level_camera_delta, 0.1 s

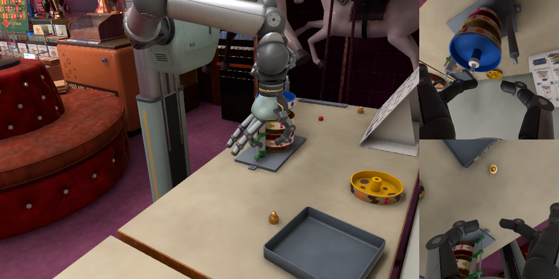R 132 410 799, -2 100 0, -97 -2 -25, 34, tips 0 -26 129, 23 102 129, 0 25 130, -23 102 129. L 232 304 1158, 17 87 -47, 90 6 43, 38, tips 0 29 129, 23 -103 129, 0 -27 130, -23 -101 130. Base. Camera 1385, -3 43 90, 100 6 0

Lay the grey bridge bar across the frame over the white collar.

R500500501500500500501t500500500i500500500m500500500r500500500 L535496550502498501499t500499500i500500500m500500500r500499499 B500500500
